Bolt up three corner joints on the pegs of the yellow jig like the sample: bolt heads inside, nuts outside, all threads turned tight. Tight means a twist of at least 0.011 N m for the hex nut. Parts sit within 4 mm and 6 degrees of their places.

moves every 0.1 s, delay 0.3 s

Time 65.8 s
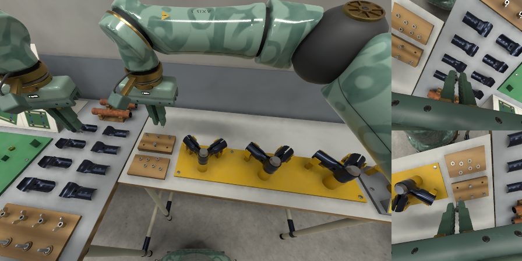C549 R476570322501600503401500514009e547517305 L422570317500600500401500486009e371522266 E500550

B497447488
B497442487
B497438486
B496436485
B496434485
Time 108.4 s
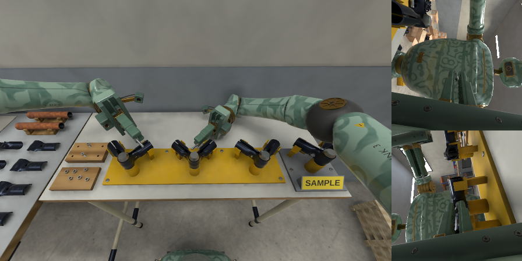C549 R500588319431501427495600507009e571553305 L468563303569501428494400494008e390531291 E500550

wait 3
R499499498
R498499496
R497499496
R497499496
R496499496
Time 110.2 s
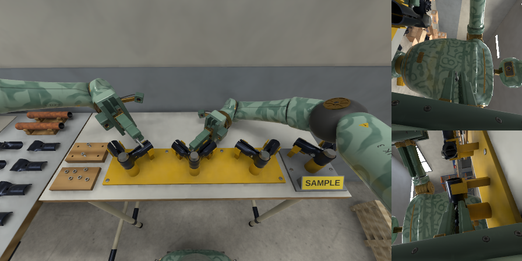C549 R497589314431501427495600507009e573552305 L468563303569501428494400494008e390531291 E500550

hold
R500499499
hold
hold
hold
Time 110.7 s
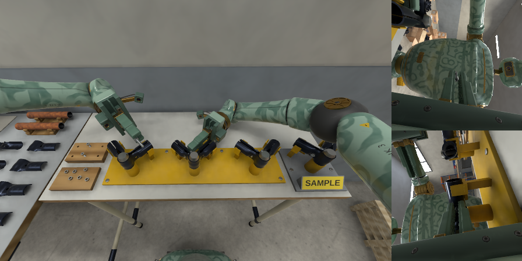C549 R495589313431501427495600507009e573552304 L468563303569501428494400494008e390531291 E500550

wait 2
R500500499500500500510
R500500499500500500507
hold
R502500502
R506500507
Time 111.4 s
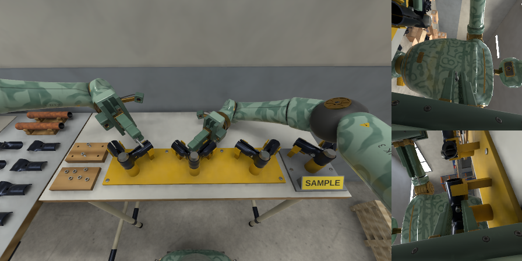C549 R495589313431502427495600507019e573552305 L468563303569501428494400494008e390531291 E500550

R507499507
R505498504
R502495501
R500492499
R498492497
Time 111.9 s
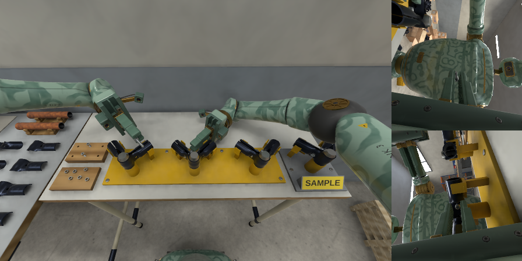C549 R498589315431502427495600507016e573552305 L468563303569501428494400494008e390531291 E500550

R496496495
R495499494
R496499496
R498499498
hold
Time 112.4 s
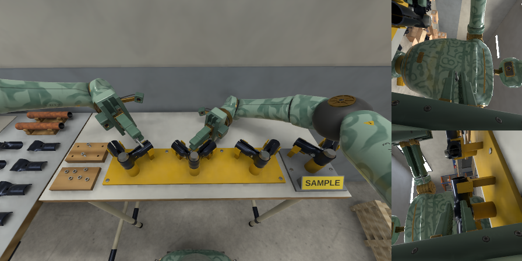C549 R497586314432501427495600507016e574551305 L468563303569501428494400494008e390531291 E500550

R502499501
R505497505
R505493506501501500500
R502489503502500499500
R501483497506500495500 L501500500
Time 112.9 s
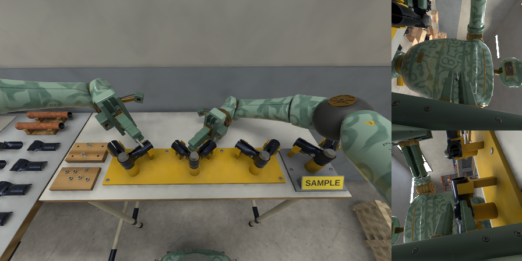C549 R496586314431501427495600507016e574551305 L468563303569501428494400494008e390531291 E500550

R501479491511500489500 L502500500
R503478487516498487500e518450499 L513504504
R506480486519495487504e512449497 L527509511
R512485490521488493500e504459496 L539514519
R520492495523479500500e495472498 L546517522
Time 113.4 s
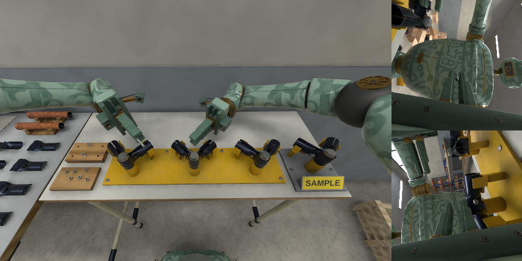C549 R498578313432517428506598519016e579541305 L469564303569500428494400494008e390531291 E500550

R524497498523472505500e489480500 L546519521
R525498500523469507500e487480500 L541520519
R526499501523468507500 L529522515
R526499502524468508500 L517524510
R525499503523468508500 L508521506
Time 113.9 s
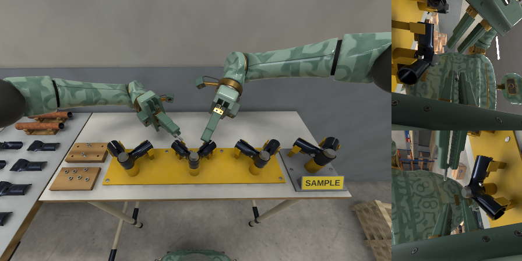C549 R506572309458551425496581558020e580521304 L491572313568500427494400494008e409538303 E500550

R525499504523468507500 L505517504
R525499505523468507500 L502510502
R524498505523469507500 L501504500
R524497506524469507500e516475484
R523497506524469507500
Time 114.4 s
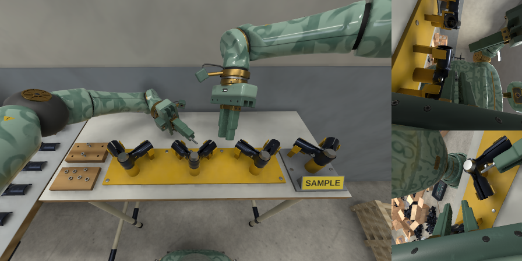C549 R520572311490579440447547571020e580510301 L498583318569500428494400494008e422547306 E500550

R522497506524468507500
R520497507523469507500
R517496506520473506500
R513497504515480505500
R507498502509488503500
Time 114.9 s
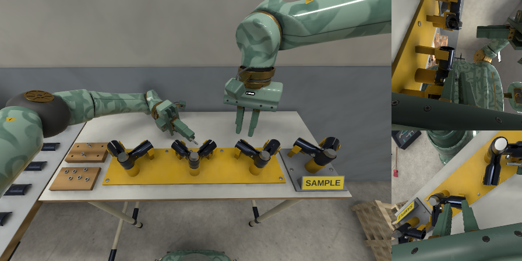C549 R533571314503598480409511539020e590499292 L498583318569501428494400494008e423548306 E500550

R503499501
hold
hold
R500500499500500500500
hold
